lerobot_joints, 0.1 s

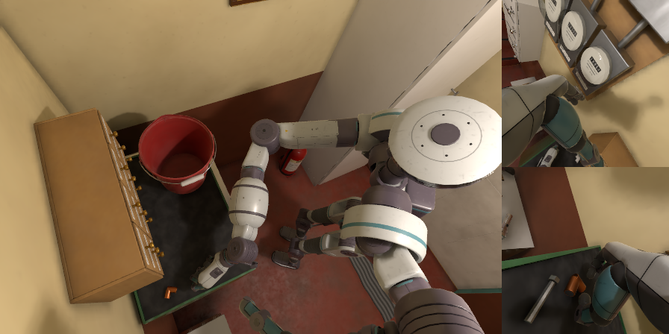R joints 83 -11 -98 91 -154 65 -149, 516 445 22, 51 -8 -86, 25 97 5, 21, tips 24 29 133, 25 87 135, 8 54 93. L joints 55 126 3 113 98 -93 144, 365 576 738, 87 -5 -50, 20 -88 44, 119, tips 21 14 152, 30 -130 154, 6 -130 154. Torso joints 554. Camera 437 516 1202, 3 -44 -90, -93 -33 13
{"right_j1.pos": 83.1, "right_j2.pos": -10.6, "right_j3.pos": -98.3, "right_j4.pos": 90.7, "right_j5.pos": -153.9, "right_j6.pos": 64.8, "right_j7.pos": -149.3, "right_grip.pos": 18, "right_thumb_x.pos": 24.3, "right_thumb_y.pos": 29.2, "right_thumb_z.pos": 133.1, "right_index_x.pos": 25.1, "right_index_y.pos": 86.9, "right_index_z.pos": 135.0, "right_middle_x.pos": 7.9, "right_middle_y.pos": 54.2, "right_middle_z.pos": 92.7, "left_j1.pos": 55.3, "left_j2.pos": 125.7, "left_j3.pos": 3.0, "left_j4.pos": 112.8, "left_j5.pos": 98.4, "left_j6.pos": -93.4, "left_j7.pos": 144.1, "left_grip.pos": 100, "left_thumb_x.pos": 21.4, "left_thumb_y.pos": 13.5, "left_thumb_z.pos": 151.9, "left_index_x.pos": 29.9, "left_index_y.pos": -129.6, "left_index_z.pos": 153.6, "left_middle_x.pos": 5.8, "left_middle_y.pos": -130.1, "left_middle_z.pos": 154.5, "t1.pos": 553.6}

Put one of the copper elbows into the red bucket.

{"right_j1.pos": 80.9, "right_j2.pos": -10.4, "right_j3.pos": -98.1, "right_j4.pos": 89.9, "right_j5.pos": -155.8, "right_j6.pos": 64.3, "right_j7.pos": -150.2, "right_grip.pos": 15, "right_thumb_x.pos": 24.3, "right_thumb_y.pos": 31.4, "right_thumb_z.pos": 132.9, "right_index_x.pos": 25.7, "right_index_y.pos": 84.2, "right_index_z.pos": 134.9, "right_middle_x.pos": 9.0, "right_middle_y.pos": 54.2, "right_middle_z.pos": 92.8, "left_j1.pos": 55.4, "left_j2.pos": 125.7, "left_j3.pos": 3.0, "left_j4.pos": 112.7, "left_j5.pos": 98.4, "left_j6.pos": -93.4, "left_j7.pos": 144.1, "left_grip.pos": 100, "left_thumb_x.pos": 21.4, "left_thumb_y.pos": 13.5, "left_thumb_z.pos": 151.9, "left_index_x.pos": 29.9, "left_index_y.pos": -129.5, "left_index_z.pos": 153.6, "left_middle_x.pos": 5.8, "left_middle_y.pos": -130.0, "left_middle_z.pos": 154.5, "t1.pos": 553.7}
